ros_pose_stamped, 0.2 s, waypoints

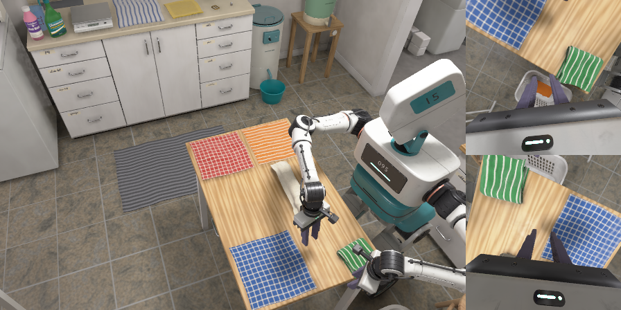R 486 47 888, -4 14 -99, 100 10 -2, 37. L 442 245 875, 0 -23 -97, -87 -48 12, 33. Base. Camera 1053 468 2077, -32 -58 -75, -88 48 1
right_pose: {position: {x: 0.4856, y: 0.0470, z: 0.8881}, orientation: {x: -0.671, y: -0.737, z: -0.041, w: 0.062}}
right_gripper: {position: 0.0368}
left_pose: {position: {x: 0.4422, y: 0.2451, z: 0.8745}, orientation: {x: 0.858, y: -0.501, z: 0.059, w: 0.102}}
left_gripper: {position: 0.0332}
base: {forward: 0.0000, left: 0.0000, turn_left: 0.000}

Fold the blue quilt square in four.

right_pose: {position: {x: 0.4902, y: 0.0369, z: 0.8852}, orientation: {x: -0.694, y: -0.717, z: -0.033, w: 0.049}}
left_pose: {position: {x: 0.4593, y: 0.2298, z: 0.8727}, orientation: {x: 0.819, y: -0.566, z: 0.054, w: 0.075}}
base: {forward: 0.0000, left: -0.0001, turn_left: 0.000}
